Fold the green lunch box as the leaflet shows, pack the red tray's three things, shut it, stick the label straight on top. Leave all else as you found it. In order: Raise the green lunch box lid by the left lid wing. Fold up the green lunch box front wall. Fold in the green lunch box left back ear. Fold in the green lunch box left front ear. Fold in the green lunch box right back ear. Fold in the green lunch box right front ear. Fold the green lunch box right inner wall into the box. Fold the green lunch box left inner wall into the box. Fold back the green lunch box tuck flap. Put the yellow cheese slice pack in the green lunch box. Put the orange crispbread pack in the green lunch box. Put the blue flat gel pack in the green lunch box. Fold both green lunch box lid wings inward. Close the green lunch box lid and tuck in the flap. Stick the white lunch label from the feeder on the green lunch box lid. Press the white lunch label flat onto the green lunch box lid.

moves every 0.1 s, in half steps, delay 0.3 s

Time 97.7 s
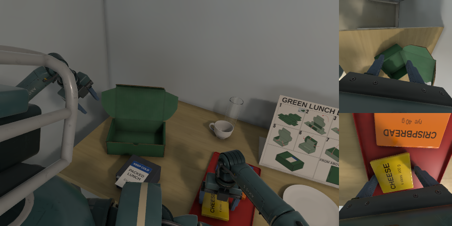C536 R556675364500600499598499480098e576609292 L437633437534589530553456572060e370623379

R500500500500500500496
hold
R500496500
R500476500
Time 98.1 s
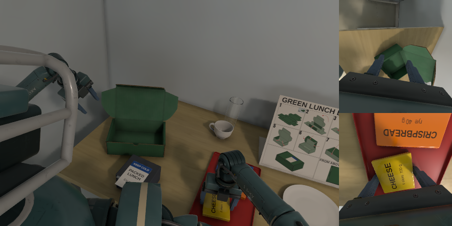C536 R556675364500600500598500480091e576609292 L437633437534589530553456572060e370623379

R499448502500500500496
R492418509500504500500
R480402518500508500500
R458412541500520500500
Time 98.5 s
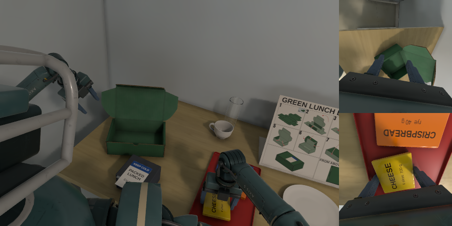C536 R556672364500600500598500480090e576609292 L437633437534589530553456572060e370623379

R437440561500534500500
R421468577500542500500
R414490584502544501500
R408500590502548501500e477472622
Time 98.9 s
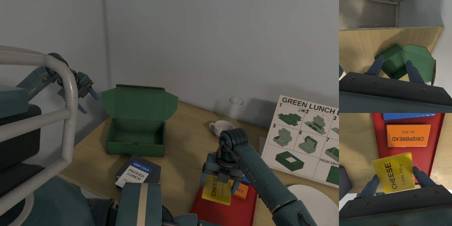C536 R551655368500600500596500473089e576608298 L437633437534589530553456572060e370623379

R409502588502548501500e465468619
R409502588502548501500e457476613
R410500586502548501500e449484608
R410502586502548501500e435480606
